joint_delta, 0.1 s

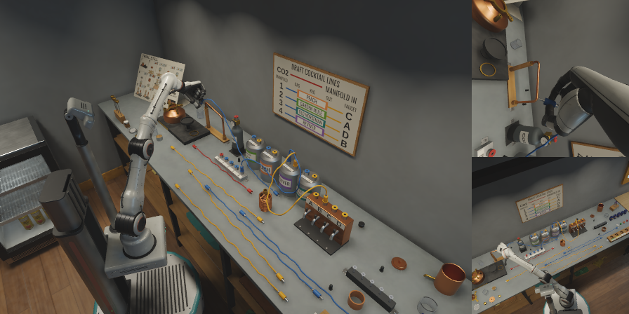R joints -61 33 37 -44 76 -37, 520 614 1118, 51 -15 -84, 38 92 6, 2, tips 25 51 154, 27 83 156, 9 64 88, -14 61 79, -32 60 72. Torso joints 298. Base. Camera 394 -1117 2029, 14 78 -61, 97 -22 -6

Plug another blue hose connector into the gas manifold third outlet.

R494450544503456441499t504523488i504478487m500499500r500500500l501500500 B500500500
